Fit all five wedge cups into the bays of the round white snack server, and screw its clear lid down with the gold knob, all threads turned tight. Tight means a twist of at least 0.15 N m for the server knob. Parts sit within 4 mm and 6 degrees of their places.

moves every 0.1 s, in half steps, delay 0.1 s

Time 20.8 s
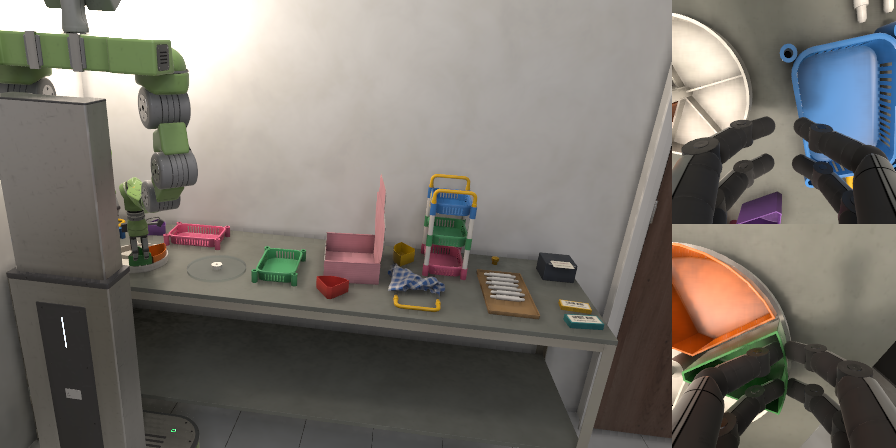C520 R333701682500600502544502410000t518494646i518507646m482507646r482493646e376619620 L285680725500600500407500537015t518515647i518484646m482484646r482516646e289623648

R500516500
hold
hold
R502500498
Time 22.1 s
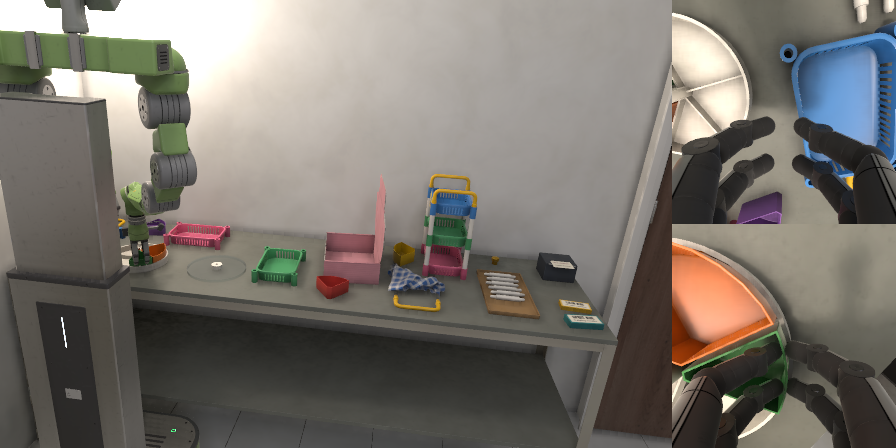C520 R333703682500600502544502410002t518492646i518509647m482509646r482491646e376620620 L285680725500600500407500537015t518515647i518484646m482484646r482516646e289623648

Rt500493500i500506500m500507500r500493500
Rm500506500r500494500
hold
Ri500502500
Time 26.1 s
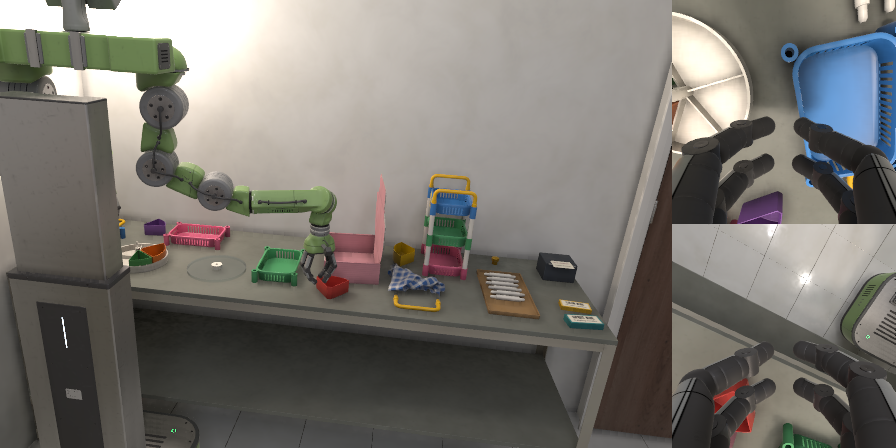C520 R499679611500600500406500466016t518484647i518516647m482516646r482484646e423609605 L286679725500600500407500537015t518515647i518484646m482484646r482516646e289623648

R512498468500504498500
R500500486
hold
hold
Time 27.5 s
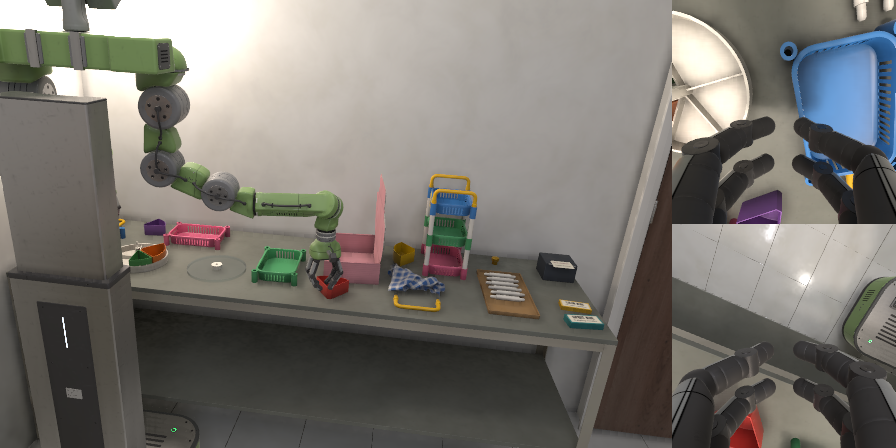C520 R501679608500600501405501468016t518484647i518516647m482516646r482484646e424609608 L285679727500600501407500537015t518515647i518484646m482484646r482516646e288623652

B540508500
B547509501
B551510501
B553510500
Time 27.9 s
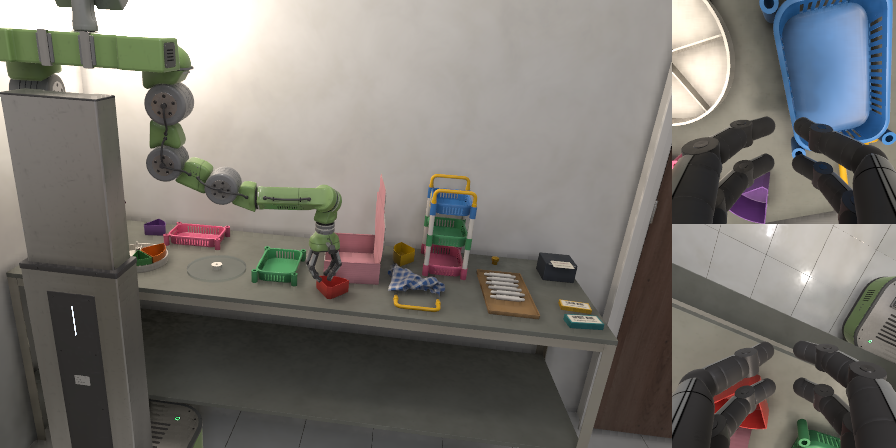C520 R500679627500600500405500468016t518484647i518516647m482516646r482484646e422609629 L284679746500600500407500537015t518515647i518484646m482484646r482516646e287623672

B551510500
L499496494500500500500 B547510500
B541508500
R497498494500500500500 B534506500
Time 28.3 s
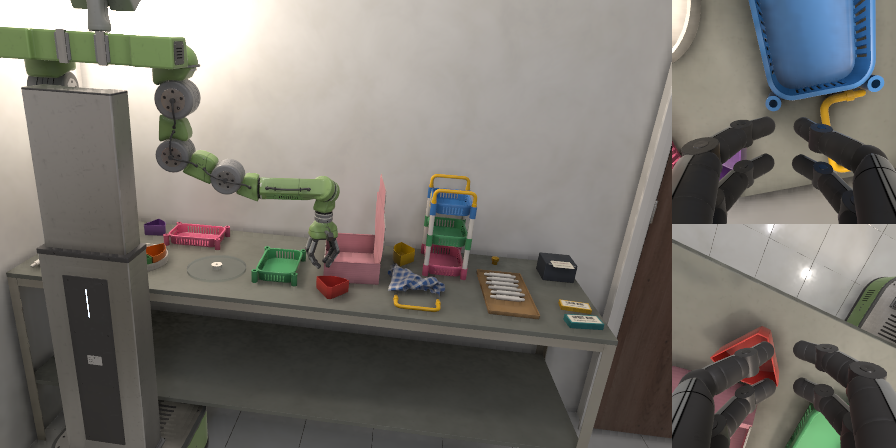C520 R498679650500600500405500468016t518484647i518516647m482516646r482484646e421609650 L282680769500600500407500537015t518515647i518484646m482484646r482516646e286623693

B525505500
B514503500
hold
hold
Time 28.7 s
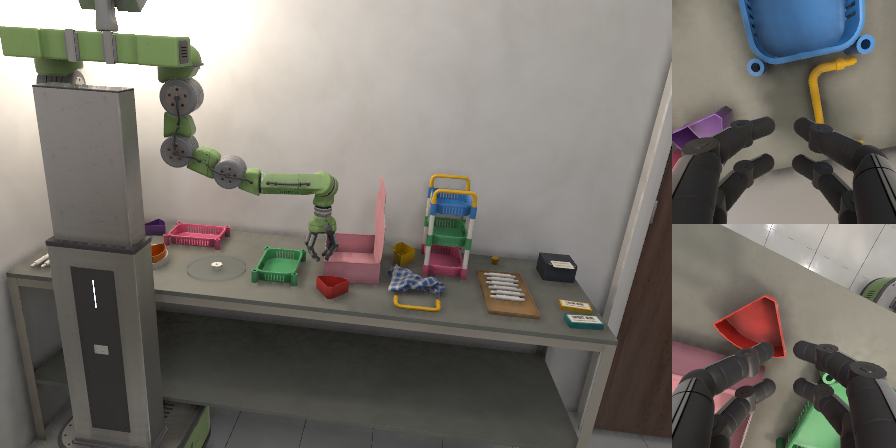C520 R497679660500600499405500468016t518484647i518516647m482516646r482484646e421608657 L282680779500600500407500537015t518515647i518484646m482484646r482516646e285623700

L499496494
hold
hold
hold
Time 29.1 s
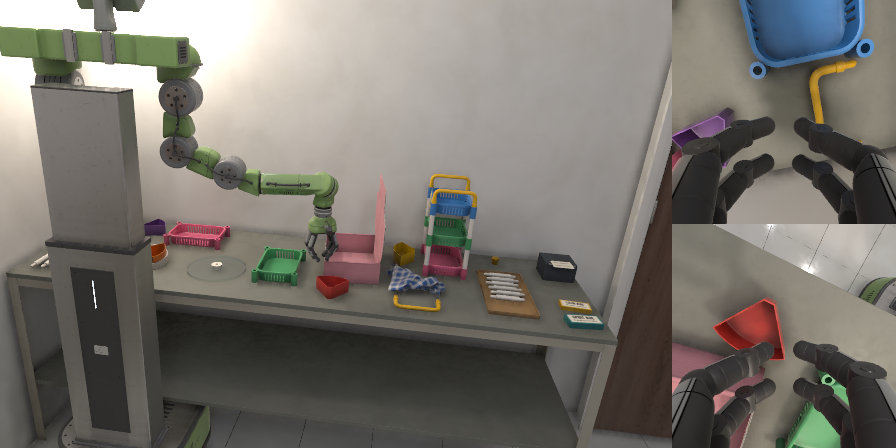C520 R498679658500600500405500468016t518484647i518516647m482516646r482484646e421609657 L282679777500600500407500537015t518515647i518484646m482484646r482516646e285623701

hold
hold
hold
hold
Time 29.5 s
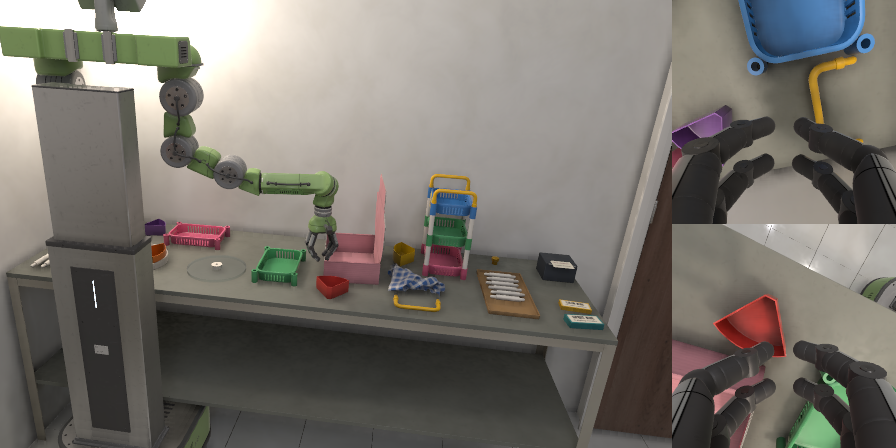C520 R498679659500600500405500468016t518484647i518516647m482516646r482484646e421609657 L282680778500600500407500537015t518515647i518484646m482484646r482516646e285623701

R500512498500488500500 L506496499
R502530500500478500500 L517496504500502500500
R504552500500480500500 L547498509500504500500
R502568498500486500500 L578500513500506500500
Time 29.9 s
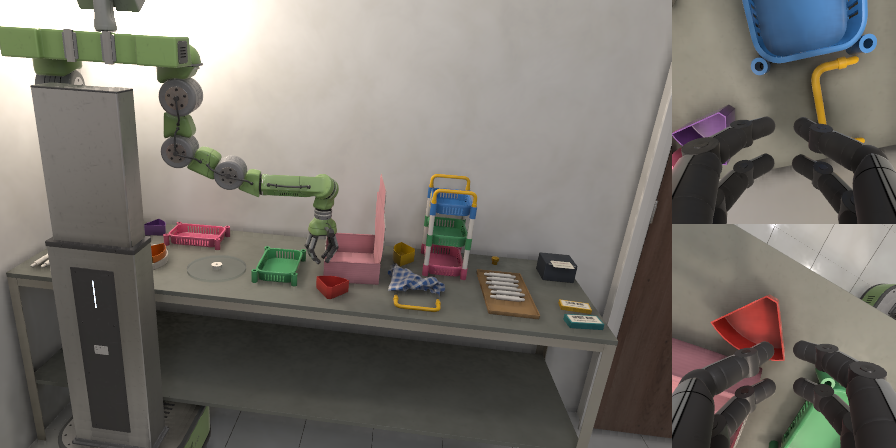C520 R498684659500600500409500459016t518484647i518516647m482516646r482484646e422610657 L285679778500600500408500538015t518515647i518484646m482484646r482516646e287622702

R500558498 L601508517500510500500
R500538498502498498500 L607518518500510500500
R500516498 L580546513502506498500
R496504498 L545568507502504498500
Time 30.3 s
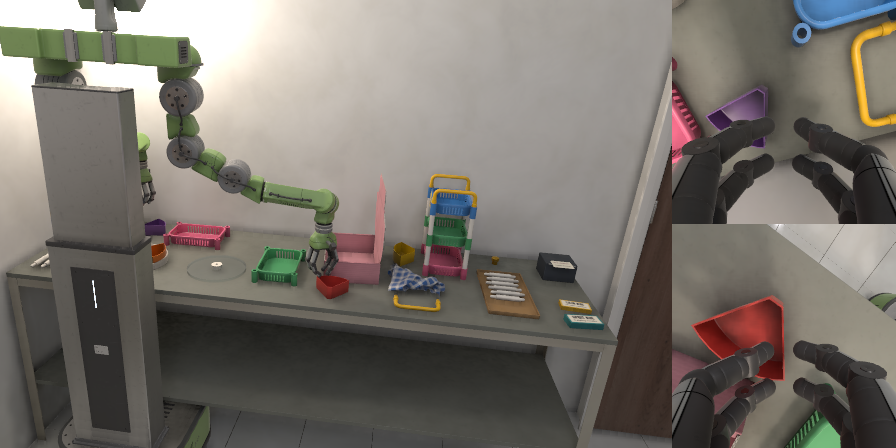C520 R499695659500600500411500454016t518484647i518516647m482516646r482484646e424612657 L307682783499600500410499544015t518515647i518484646m482484646r482516646e294621707

L516564502
L502546500
L498524498
hold
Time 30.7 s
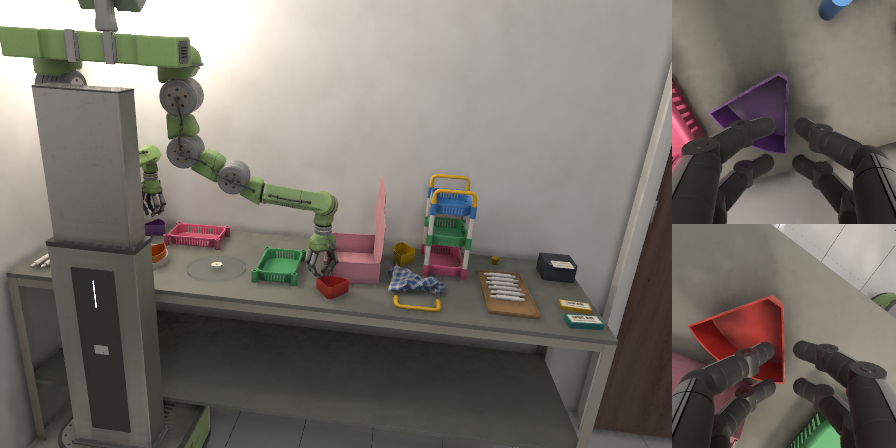C520 R498695659500600500411500454016t518484647i518516647m482516646r482484646e423613657 L311695783500600500411500545015t518515647i518484646m482484646r482516646e295622708

hold
hold
L498500498
R498498498
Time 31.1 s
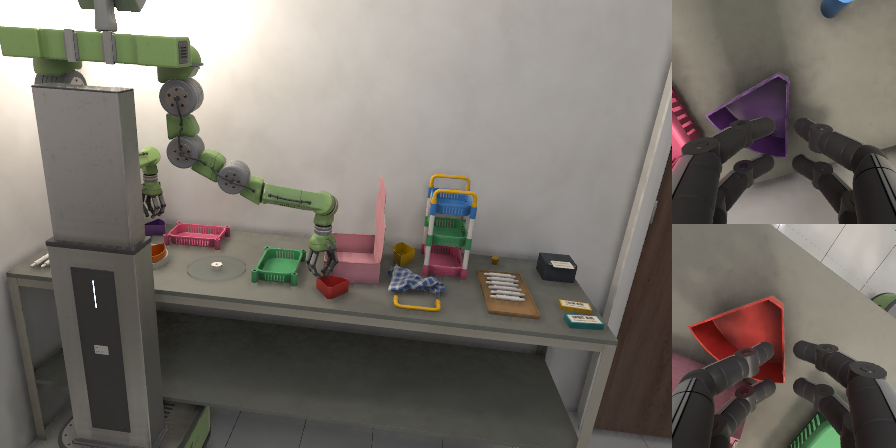C520 R498695659500600500411500454016t518484647i518516647m482516646r482484646e424612657 L311695783500600500411500545015t518515647i518484646m482484646r482516646e295622708

R500502498 L494504497
R502510496 L489512495
R501520494 L489524495
R500530496 L494532497
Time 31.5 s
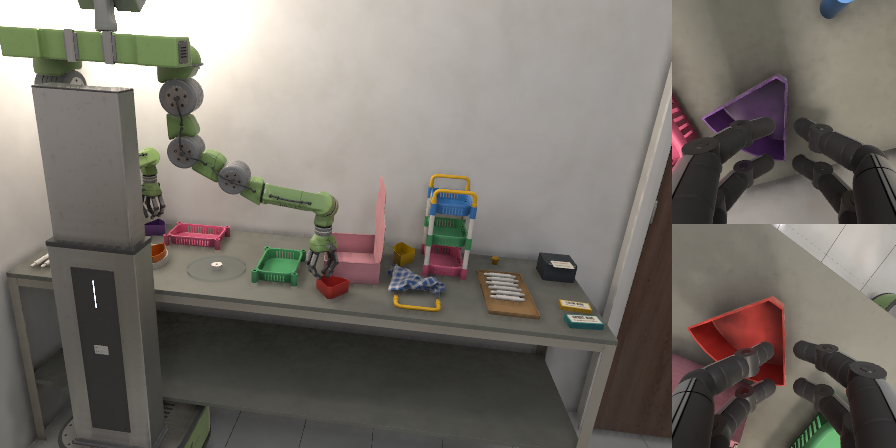C520 R499697658500600500411500454016t518484647i518516647m482516646r482484646e425613657 L310697783500600500411500545015t518515647i518484646m482484646r482516646e294622708

R498532498500500500500 L498534498
R498526500 L498530498
R498516500 L498518500
hold
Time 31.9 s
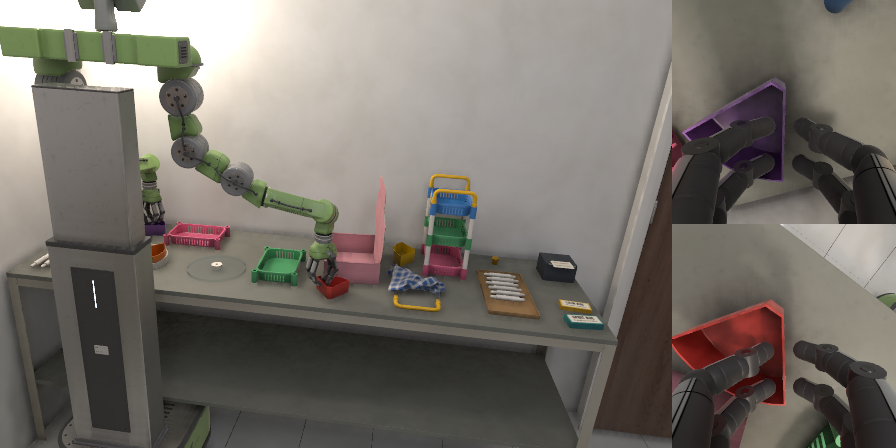C520 R499704658500600500411500454016t518484647i518516647m482516646r482484646e427614657 L309704783500600500411500545015t518515647i518484646m482484646r482516646e295622709

hold
R498498496
hold
hold
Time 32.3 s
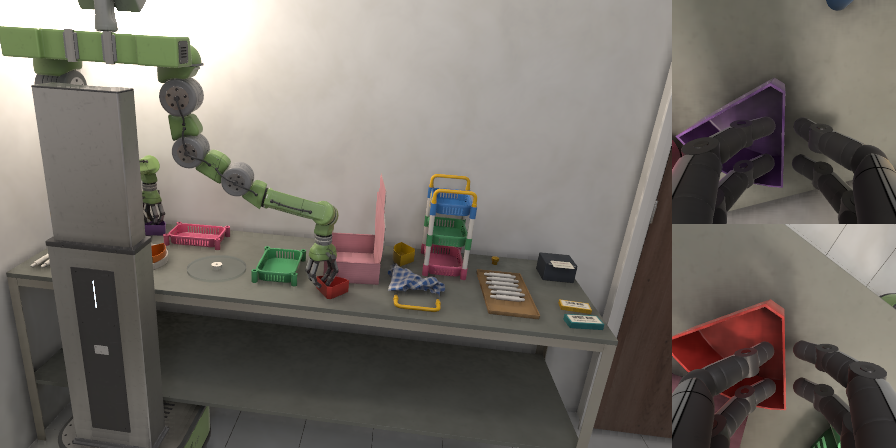C520 R499704658500600500411500454016t518484647i518516647m482516646r482484646e427614657 L309704783500600500411500545015t518515647i518484646m482484646r482516646e295622709

hold
L496500498
L496500498
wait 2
Rt500505500i500495500m500496500r500505500 Lt500494500i500505500m500504500r500496500
hold
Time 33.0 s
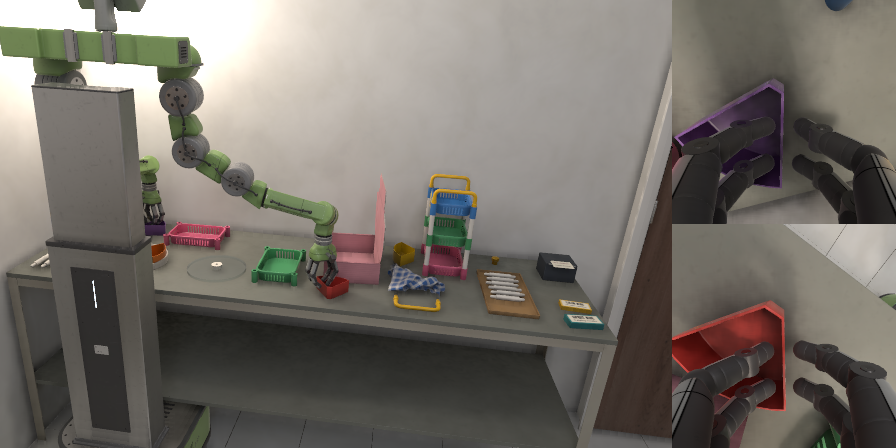C520 R499704658500600500411500454015t518485647i518516647m482516646r482484646e427614657 L309705783500600500411500545015t518515647i518485646m482484646r482515646e295622709

Rt500505500i500495500m500496500 Lt500494500i500505500m500504500r500496500
Rt500505500i500495500m500495500r500505500 Lt500494500i500505500m500504500r500496500
Rt500505500i500495500r500505500 Lt500494500i500505500m500504500r500496500
Rt500505500i500495500m500495500r500505500 Li500505500m500504500r500496500
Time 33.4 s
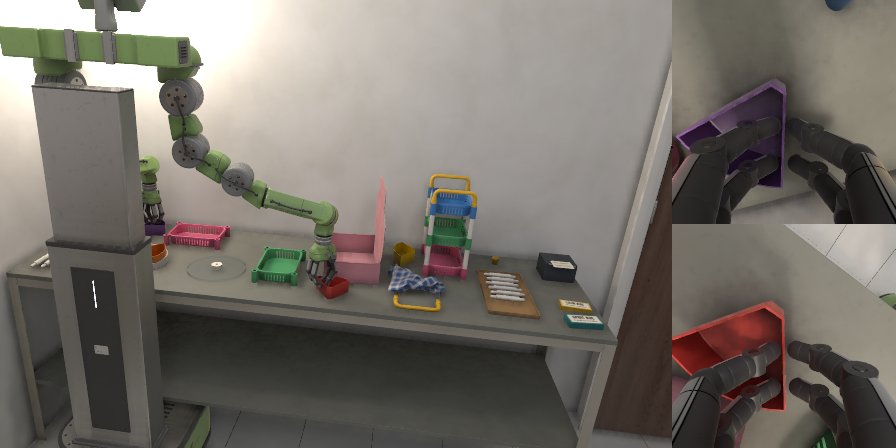C520 R499704658500600500411500454002t518492647i518510647m482510646r482490647e427614657 L309705783500600500411500545001t518507647i518490647m482489646r482510646e295622709

R498488498t500500499i500499500m500495500r500505500 L498490498t500500499i500500499m500505500r500496500
R498470500t500504498i500494497m500495498r500505498 L498476498i500500499m500499500r500496500
R498440500t500510495i500484492m500487493r500514493 L500448500t500493497i500509497m500505498r500495498
R498406498t500517492i500477488m500479488r500522487 L500420498500498498500t500486494i500518492m500514493r500487493
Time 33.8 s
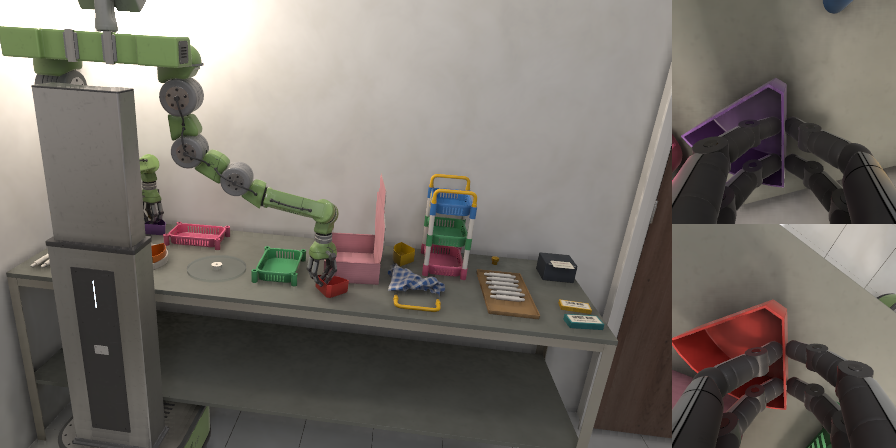C520 R499700658500600500411500454000t518492647i518508647m482508647r482493647e425613657 L309701783500600500411500545001t518507647i518490647m482490647r482507647e294622708

R495388507t500517491i500476487m500477487r500524486 L504406496500490498500t500481491i500526487m500524487r500480488
R491384523r500523487 L513410490498478500500i500527485m500524486r500479488
R480404551 L529432487498464500500
R469436582500496502500 L545462485498450500500m500523487r500480489
